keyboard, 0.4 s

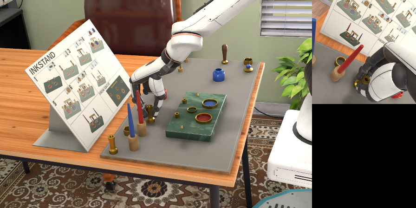R -78 716 1210, 0 100 -1, -87 0 50, 6, tips 22 52 176, 34 78 178, 9 80 178, -14 57 88, -30 57 79. Camera 1513, -4 50 87, 100 8 0

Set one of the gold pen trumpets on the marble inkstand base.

> d27 r49 s24 e1 x6 middle 0 -2 -1 ring 0 1 -5 little 0 1 -4
